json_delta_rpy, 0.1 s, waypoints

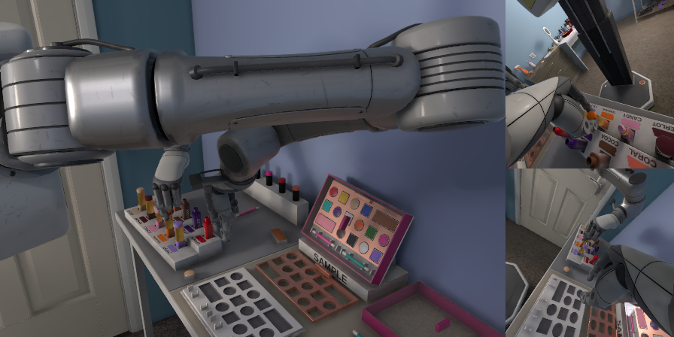R 404 -96 162, 0 0 -100, 37 93 0, 14, tips 15 30 134, 16 72 136, 7 47 80, -11 43 71. L 451 159 89, 0 0 -100, 78 62 0, 4, tips 16 -36 134, 17 -66 135, 7 -47 72, -11 -44 64. Camera -79 -683 614, 64 66 -39, 71 -71 -3

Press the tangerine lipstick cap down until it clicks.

{"right": {"position": {"x": 0.9, "y": 0.0, "z": 0.8}, "rotation": {"roll": 0.0, "pitch": -0.1, "yaw": 0.0}, "grip": 0.14, "thumb": {"thumb_x": -0.5, "thumb_y": -0.3, "thumb_z": 0.0}, "index": {"index_x": -0.6, "index_y": -1.6, "index_z": 0.0}, "middle": {"middle_x": -0.1, "middle_y": -0.1, "middle_z": -0.4}, "ring": {"ring_x": 0.0, "ring_y": 0.0, "ring_z": -0.3}}, "left": {"position": {"x": 0.0, "y": 0.0, "z": -4.0}, "rotation": {"roll": 0.0, "pitch": -0.1, "yaw": 0.0}, "grip": 0.03, "thumb": {"thumb_x": 0.0, "thumb_y": 0.5, "thumb_z": -0.5}, "index": {"index_x": -0.1, "index_y": -0.1, "index_z": 0.0}, "middle": {"middle_x": 0.0, "middle_y": 0.0, "middle_z": 1.5}, "ring": {"ring_x": 0.0, "ring_y": 0.7, "ring_z": 1.5}}}
